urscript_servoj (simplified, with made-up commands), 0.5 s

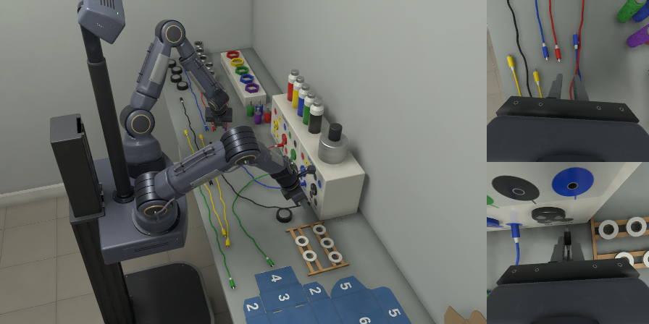R joints 5 47 10 99 -82 26 69, 588 -175 57, 46 0 -89, -1 -100 0, 13. L joints 9 31 0 120 -79 45 130, 409 355 76, 12 44 -89, 96 -29 -2, 21. Torso joints 585. Base. Camera 19 -1293 1301, 22 73 -65, 96 -29 0
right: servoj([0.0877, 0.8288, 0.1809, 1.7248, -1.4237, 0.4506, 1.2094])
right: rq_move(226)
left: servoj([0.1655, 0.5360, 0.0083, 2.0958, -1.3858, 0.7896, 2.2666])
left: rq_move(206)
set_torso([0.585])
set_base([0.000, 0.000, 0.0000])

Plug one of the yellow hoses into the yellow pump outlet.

right: servoj([0.0881, 0.8306, 0.1806, 1.7228, -1.4237, 0.4508, 1.2097])
right: rq_move(255)
left: servoj([0.2332, 0.5124, -0.0523, 2.2777, -1.5380, 0.7618, 2.6388])
set_base([0.000, 0.000, 0.0003])
